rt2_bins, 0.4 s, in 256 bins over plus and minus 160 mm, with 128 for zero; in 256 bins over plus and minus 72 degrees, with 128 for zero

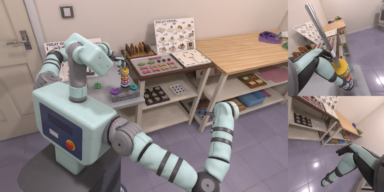R 430 -499 267, 0 0 -100, 100 0 0, 81, tips 13 -10 103, 18 89 104, 3 90 105. L 588 153 227, -7 -43 -90, -98 19 -1, 56, tips 13 8 104, 13 -87 105, 5 -36 62. Base. Camera -288 -478 942, 67 35 -65, 52 -85 8

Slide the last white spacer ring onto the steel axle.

0 128 128 128 128 128 128 0 128 128 128 128 128 128 128 128 128 129 135 132 128 128 128 88 128 122 128 128 136 127 128 128 128 128 128 128
